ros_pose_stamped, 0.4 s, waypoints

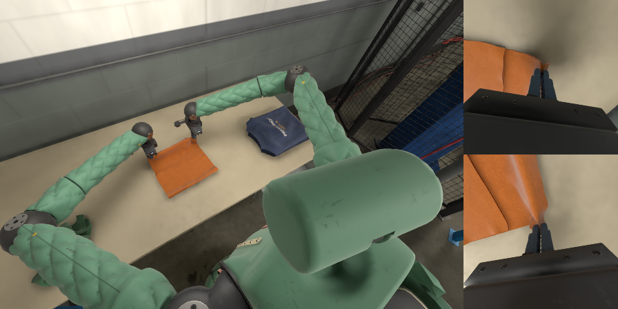R 825 -143 873, 8 0 -100, 100 -2 8, 4. L 826 114 871, 8 2 -100, 100 -2 8, 4. Base. Camera 118 198 1828, 42 -39 -82, -58 -81 9
right_pose: {position: {x: 0.8249, y: -0.1431, z: 0.8732}, orientation: {x: 0.715, y: 0.698, z: 0.029, w: 0.026}}
right_gripper: {position: 0.0043}
left_pose: {position: {x: 0.8256, y: 0.1144, z: 0.8707}, orientation: {x: 0.714, y: 0.699, z: 0.035, w: 0.021}}
left_gripper: {position: 0.0040}
base: {forward: 0.0000, left: 0.0000, turn_left: 0.000}

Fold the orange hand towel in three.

right_pose: {position: {x: 0.8216, y: -0.1425, z: 0.8775}, orientation: {x: 0.715, y: 0.698, z: 0.034, w: 0.033}}
right_gripper: {position: 0.0063}
left_pose: {position: {x: 0.8224, y: 0.1151, z: 0.8739}, orientation: {x: 0.714, y: 0.699, z: 0.039, w: 0.024}}
left_gripper: {position: 0.0054}
